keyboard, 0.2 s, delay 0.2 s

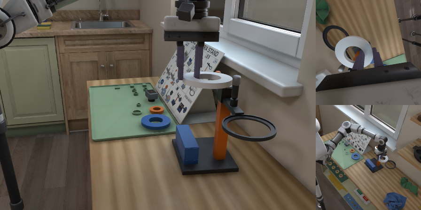R 69 187 619, 0 100 -6, -100 0 0, 24. Base. Camera 492, 0 39 92, 100 -1 0

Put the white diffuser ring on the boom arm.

> d32 f19 s17 q3 x24
